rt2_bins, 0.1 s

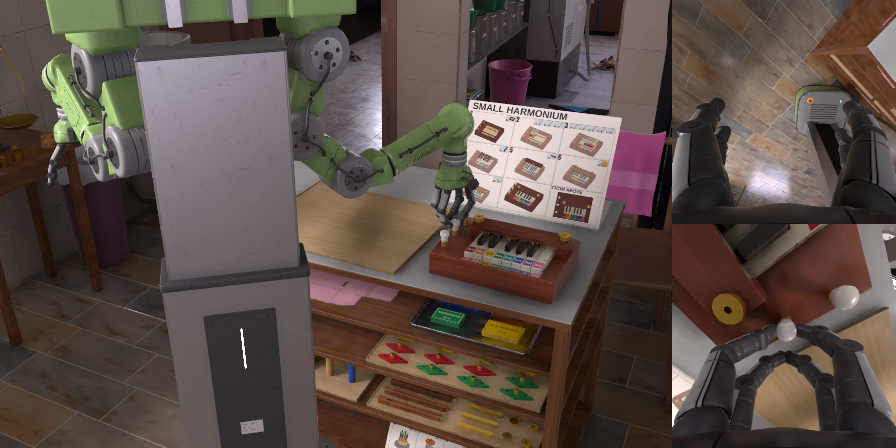R 213 -541 877, 0 0 -100, -33 94 0, 15, tips 18 -12 146, 18 19 146, -18 6 146, -18 -4 147. L 398 348 1011, 0 0 -100, 0 -100 0, 126, tips 18 74 147, 18 -74 147, -18 -74 147, -18 74 147. Base. Camera -1388 -15 1715, 88 -13 -45, -16 -99 -4

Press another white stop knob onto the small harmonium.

0 128 128 127 128 128 128 232 128 122 130 128 137 131 128 137 132 128 119 132 128 128 128 128 128 128 0 128 128 128 128 128 128 128 128 128 128 128 128 128 128 128
